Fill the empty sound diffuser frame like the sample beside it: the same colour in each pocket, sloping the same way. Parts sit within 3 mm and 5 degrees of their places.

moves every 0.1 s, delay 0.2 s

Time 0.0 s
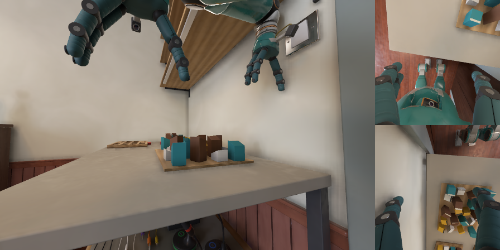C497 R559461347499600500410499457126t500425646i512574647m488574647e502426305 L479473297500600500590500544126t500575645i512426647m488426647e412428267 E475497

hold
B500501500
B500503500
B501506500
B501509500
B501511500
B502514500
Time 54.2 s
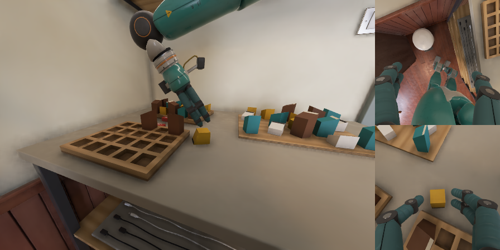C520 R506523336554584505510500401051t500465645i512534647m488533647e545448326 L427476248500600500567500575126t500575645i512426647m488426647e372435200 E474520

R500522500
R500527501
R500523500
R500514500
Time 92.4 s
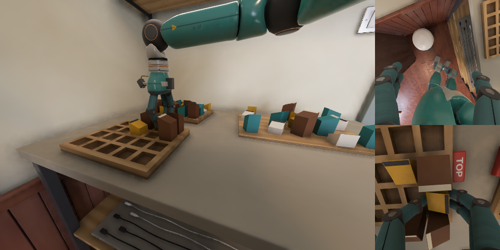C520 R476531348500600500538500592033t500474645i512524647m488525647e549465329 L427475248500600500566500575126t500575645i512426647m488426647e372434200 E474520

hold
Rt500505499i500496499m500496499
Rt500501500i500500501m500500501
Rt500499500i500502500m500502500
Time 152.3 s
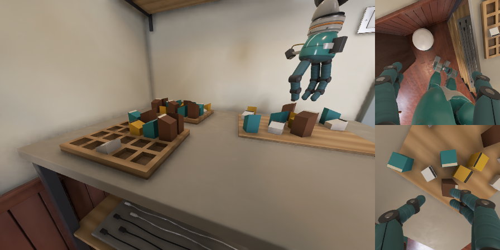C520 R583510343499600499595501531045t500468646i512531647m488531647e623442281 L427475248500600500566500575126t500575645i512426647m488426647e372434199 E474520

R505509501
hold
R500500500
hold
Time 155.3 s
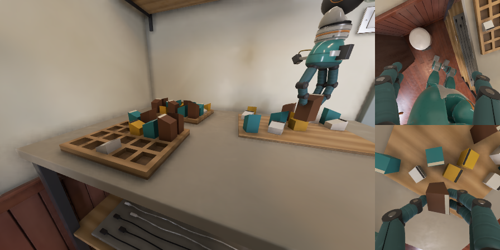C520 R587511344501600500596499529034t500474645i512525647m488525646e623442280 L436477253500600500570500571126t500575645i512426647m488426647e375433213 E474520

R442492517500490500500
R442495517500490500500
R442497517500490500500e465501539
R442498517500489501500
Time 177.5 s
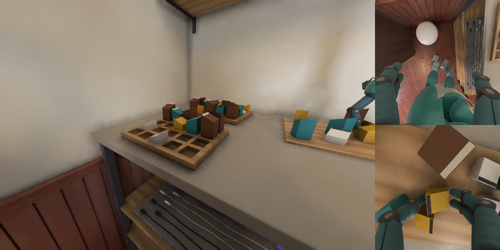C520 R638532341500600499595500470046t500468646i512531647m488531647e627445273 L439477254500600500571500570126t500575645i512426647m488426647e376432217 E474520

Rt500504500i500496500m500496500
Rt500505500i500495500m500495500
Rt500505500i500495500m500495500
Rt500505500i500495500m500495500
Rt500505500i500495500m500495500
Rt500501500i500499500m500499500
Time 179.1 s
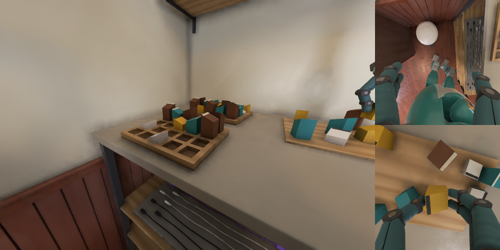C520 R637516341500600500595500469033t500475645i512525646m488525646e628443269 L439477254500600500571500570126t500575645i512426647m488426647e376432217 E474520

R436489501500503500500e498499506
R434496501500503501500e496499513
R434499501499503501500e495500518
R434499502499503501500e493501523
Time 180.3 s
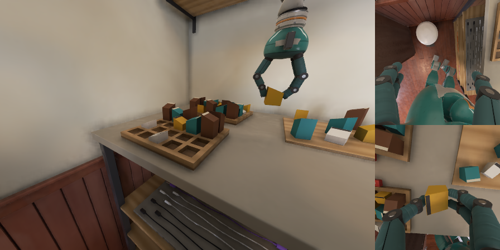C520 R556507342500600500590500457033t500475645i512525646m488525646e616443294 L439477254500600500571500570126t500575645i512426647m488426647e376432217 E474520

R434499501500504501500e457500537
R435500501500504501500e451501535
R435499501500503500500
R434499501500503500500
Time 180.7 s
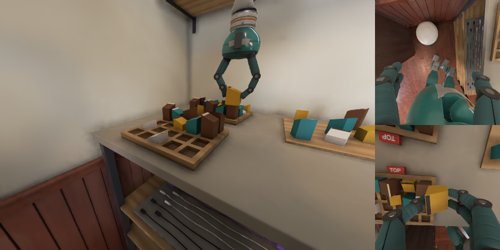C520 R527507342500600500588500452033t500475645i512525646m488525646e599444311 L439477254500600500571500570126t500575645i512426647m488426647e376432217 E474520

R434499501500503501500
R434500501500503501500
R435500500501503501500
R435501500501503500500e436501507
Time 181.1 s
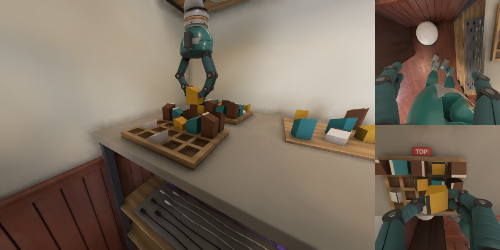C520 R499507342500600499586499448033t500475645i512525646m488525646e575445323 L439477254500600500571500570126t500575645i512426647m488426647e376432217 E474520

R435503501500503500500e437501501
R435508501500503501500
R440515501501503501500
R459527500
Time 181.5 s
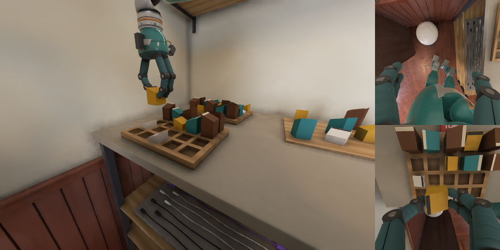C520 R471508343501600499583499444033t500475645i512525646m488525646e548446327 L439477254500600500571500570126t500575645i512426647m488426647e376432217 E474520

R480536500
R494534501
R499526501
R501518500
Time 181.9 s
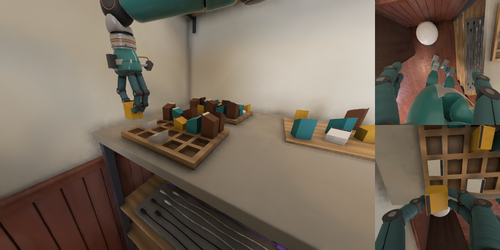C520 R456519343500600500582500442033t500475645i512525646m488525646e529453325 L439477254500600500571500570126t500575645i512426647m488426647e376432217 E474520

R501511500
R501505500
R500502500
hold
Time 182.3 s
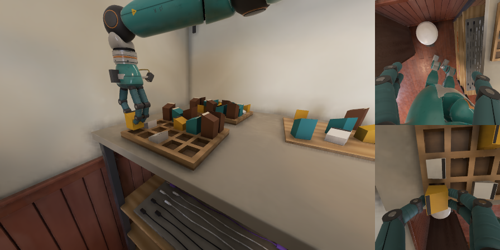C520 R456526343500600500582500443033t500475645i512525646m488525646e528457325 L439477254500600500571500570126t500575645i512426647m488426647e376432217 E474520

hold
R500501501
R500503501500499500500
R500505501
R500506501
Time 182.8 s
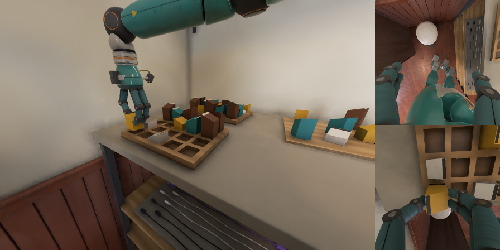C520 R456527343500600500582500443033t500475645i512525646m488525646e528458325 L439477254500600500571500570126t500575645i512426647m488426647e376432217 E474520

R500506500
R500506500
R500507500
R500508500
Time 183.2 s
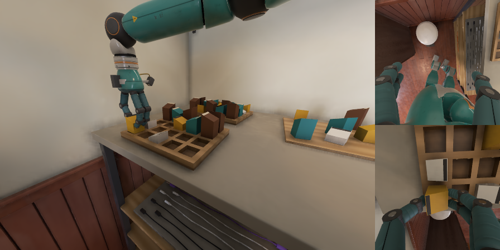C520 R456529343500600500582500443033t500475645i512525646m488525646e528459325 L439477254500600500571500570126t500575645i512426647m488426647e376432217 E474520

R500505500
hold
R500500500
hold
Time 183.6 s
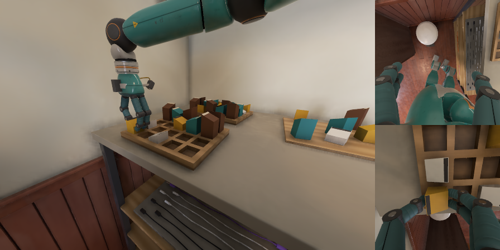C520 R456532343500600500582500443033t500475645i512525646m488525646e528461325 L439477254500600500571500570126t500575645i512426647m488426647e376432217 E474520

Rt500507498i500494499m500494499
Rt500502500i500498500m500498500
Rt500499500i500501500m500501500
Rt500498500i500502500m500502500
Rt500497500i500503500m500503500
Rt500496500i500504500m500504500
hold
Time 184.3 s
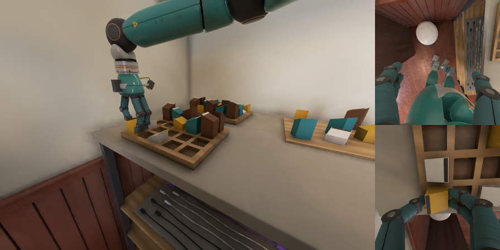C520 R456532343500600500582500443037t500472646i512527647m488527647e528461325 L439477254500600500571500570126t500575645i512426647m488426647e376432217 E474520

Rt500497500
hold
Rm500501500
R500498500
R500490500
R500479500
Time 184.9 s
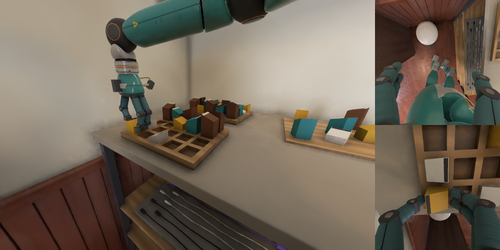C520 R456532343500600500582500443045t500468646i512531647m488530647e528461325 L439477254500600500571500570126t500575645i512426647m488426647e376432217 E474520

R502466500
R508459500500499500500
R528465500500497500500
R548476500499494500500
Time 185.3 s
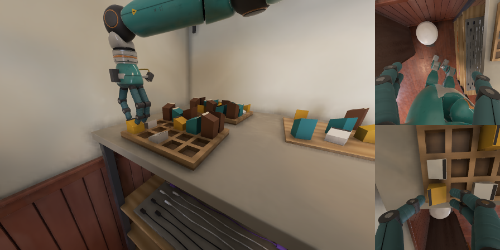C520 R456523343500600500582500443045t500468646i512531647m488531647e529456325 L439477254500600500571500570126t500575645i512426647m488426647e376432217 E474520

R561486500499493499500
R563492499500492499500e561489501
R563497499500492500500e562490496
R563499500499491500500
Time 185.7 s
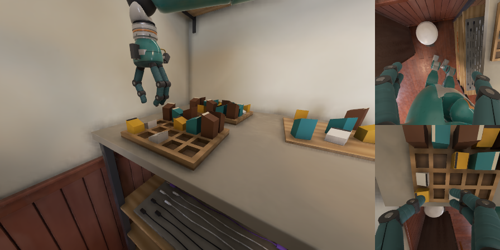C520 R474512343500600500586500449046t500468646i512531647m488531647e547449327 L439477254500600500571500570126t500575645i512426647m488426647e376432217 E474520

R564500500499491499500
R563499500500491499500
R563500499500491500500
R563499499499491500500
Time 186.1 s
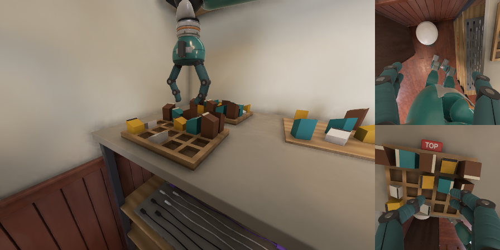C520 R501511343500600500592500461046t500468646i512531647m488531647e574447324 L439477254500600500571500570126t500575645i512426647m488426647e376432217 E474520

R564499500499491499500
R563500500500490499500
R563500499500490500500
R563499499500490500500
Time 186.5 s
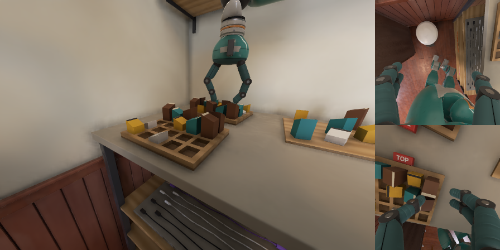C520 R528511343500600500596500474046t500468646i512531647m488531647e597446313 L439477254500600500571500570126t500575645i512426647m488426647e376432217 E474520

R564499500500491499500
R564499500500491499500
R563500500500491499500
R563500500500491500500e520497464
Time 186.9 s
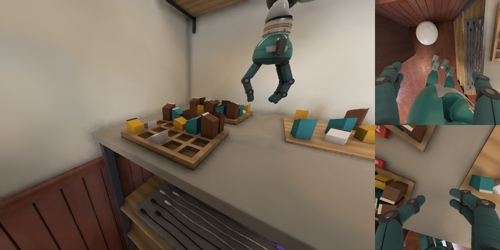C520 R555511343500600500599500488046t500468646i512531647m488531647e614444296 L439477254500600500571500570126t500575645i512426647m488426647e376432217 E474520

R564500499500491500500
R564500499500491499500
R564502499500491499500
R561505500500492499500
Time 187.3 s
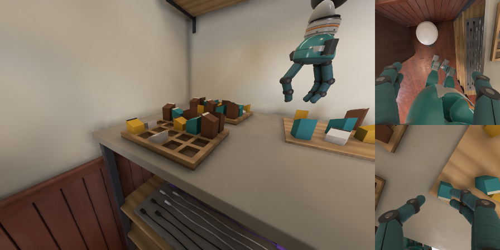C520 R582510343499600500600501501046t500468646i512531647m488531647e623442280 L439477254500600500571500570126t500575645i512426647m488426647e376432217 E474520

R554509500500493499500e505501486
R544512500500494499500e504504492
R528514500
R515515500500498500500
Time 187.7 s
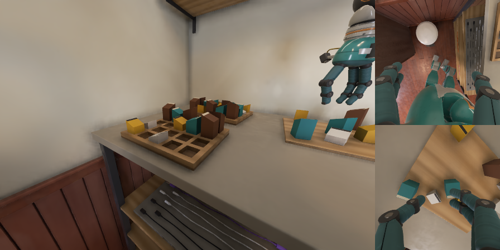C520 R608513342500600500599500512046t500468646i512531647m488531647e626441271 L439477254500600500571500570126t500575645i512426647m488426647e376432217 E474520

R506510500
hold
hold
hold
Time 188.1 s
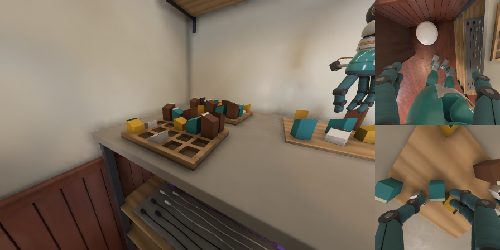C520 R617518342499600500599501516046t500468646i512531647m488531647e627442271 L439477254500600500571500570126t500575645i512426647m488426647e376432217 E474520

R498507500500500499500
R498515499500501499500
R498519499
R500518499
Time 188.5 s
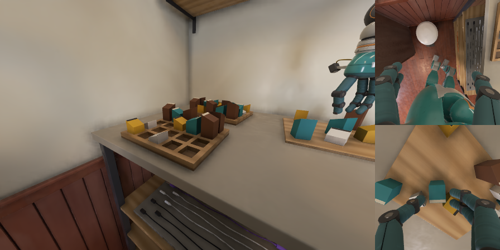C520 R616520342500600500599500516046t500468646i512531647m488531647e627442271 L439477254500600500571500570126t500575645i512426647m488426647e376432217 E474520

R500514500
R500510500
hold
R500502500
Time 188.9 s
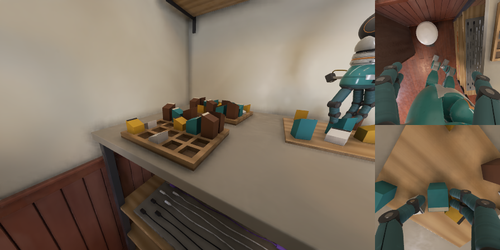C520 R616527342500600500599500515046t500468646i512531647m488531647e626442273 L439477254500600500571500570126t500575645i512426647m488426647e376432217 E474520

hold
R500500500
Rt500504500i500496500m500496500
Rt500505500i500495500m500495500
Rt500505500i500495500m500495500
Rt500505500i500495500m500495500
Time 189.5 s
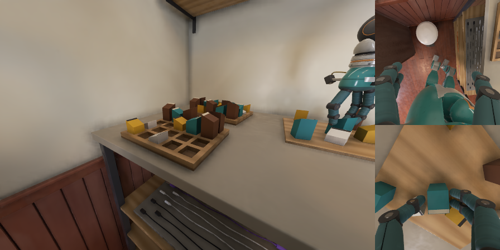C520 R616528342500600500599500515044t500469646i512530647m488530647e626442273 L439477254500600500571500570126t500575645i512426647m488426647e376432217 E474520

Rt500505500i500495500m500495500
Rt500501500i500499500m500499500
Rt500505498i500497499m500497499
Rt500509497i500494498m500494498
R500498500t500511497i500492498m500492498
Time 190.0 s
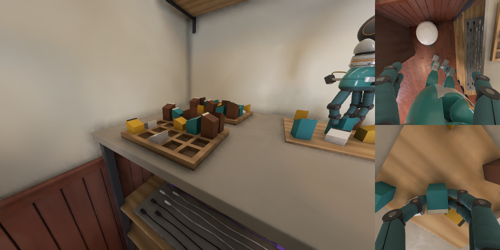C520 R616528342500600500599500515036t500473646i512526647m488526647e626442273 L439477254500600500571500570126t500575645i512426647m488426647e376432217 E474520

R500490500i500492498
R500479500m500492498
R498467500
R492459501499501500500e502500494
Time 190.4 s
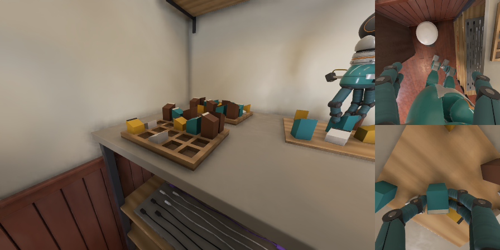C520 R616525342500600500599500515034t500475645i512525647m488525647e626442273 L439477254500600500571500570126t500575645i512426647m488426647e376432217 E474520

R473463504499504500500
R453473508500507500500
R442484510500508500500
R439490510500508500500
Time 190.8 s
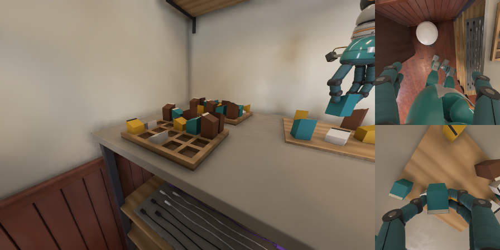C520 R608510343501600500599500511033t500475645i512525647m488525647e627442271 L439477254500600500571500570126t500575645i512426647m488426647e376432217 E474520

R438494510500509501500
R438496510500509501500
R438497509500510501500
R438497509500510500500
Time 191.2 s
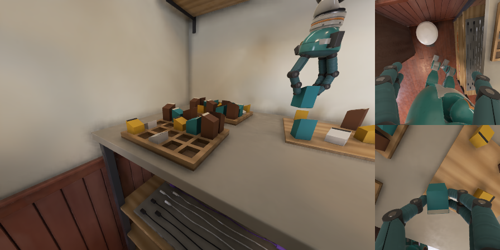C520 R582506347501600500600499499033t500475645i512525647m488525647e622442282 L439477254500600500571500570126t500575645i512426647m488426647e376432217 E474520

R438497510500510500500
R438497510500510501500
R438496510500511501500e463501537
R438496510500511501500
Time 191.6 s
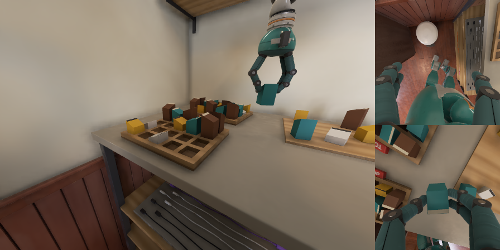C520 R556504351501600499599499485033t500475645i512525647m488525647e612444299 L439477254500600500571500570126t500575645i512426647m488426647e376432217 E474520

R438496510500510500500
R438497509500510500500
R438497509501510501500
R439497509501510501500
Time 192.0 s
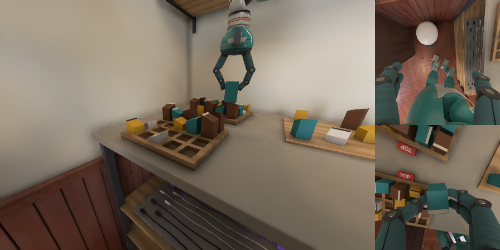C520 R529503355501600499595499470033t500475645i512525647m488525647e595445314 L439477254500600500571500570126t500575645i512426647m488426647e376432217 E474520

R439497510500510500500e445498518
R438497510500510500500
R438499510501509500500
R439502509501508501500
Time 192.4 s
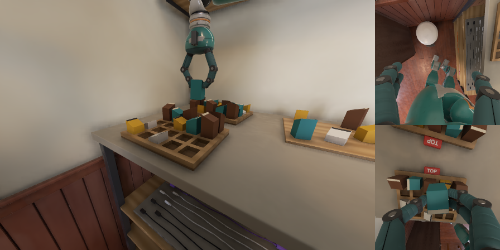C520 R503501359500600499590499456033t500475645i512525647m488525647e572446324 L439477254500600500571500570126t500575645i512426647m488426647e376432217 E474520

R441509509501508501500
R446519508501507500500
R466531505500505500500
R488538502
